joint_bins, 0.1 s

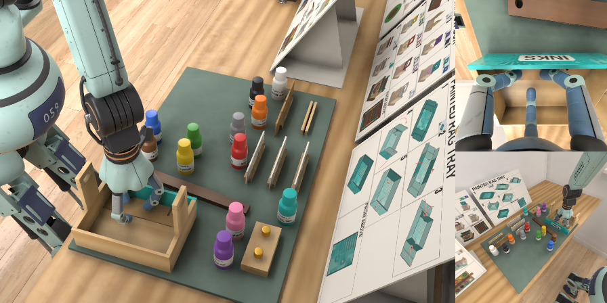R joints 30 34 116 12 23 -8, 355 -222 37, 0 1 -100, 84 -55 0, 35, tips 0 -26 147, 22 12 146, -22 13 146. Torso joints 270. Base. Camera 676 -772 821, -17 68 -72, 97 26 2

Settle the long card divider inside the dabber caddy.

128 129 128 128 127 128 64 128 128 128 128 128 128 128 128 128 128 128 128 128
